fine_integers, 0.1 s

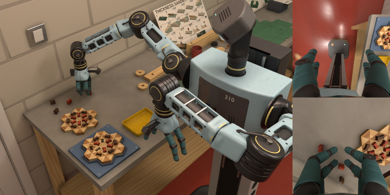R 237 -676 79, 1 1 -100, 72 70 1, 16, tips 19 -16 131, 19 16 131, -19 16 131, -19 -16 131. L 345 -51 245, 0 0 -100, 0 -100 0, 112, tips 19 66 131, 19 -66 131, -19 -66 131, -19 66 131. Base. Camera 880 444 1001, -54 -58 -61, -71 70 -3
23732,-67610,7858,12237,28909,234,1581,1862,-1612,13086,1857,1588,13080,-1857,1580,13111,-1857,-1630,13098,34500,-5086,24482,-31408,-1,24,11170,1857,6612,13103,1857,-6615,13101,-1857,-6615,13101,-1857,6615,13100,0,0,0

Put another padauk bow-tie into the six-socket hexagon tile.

20715,-72671,7048,14472,27870,47,1593,1862,-1594,13084,1857,1560,13075,-1857,1547,13103,-1857,-1706,13085,34513,-5089,24457,-31397,-1,41,11170,1857,6612,13103,1857,-6615,13100,-1857,-6615,13101,-1857,6615,13100,-5,-3,-1
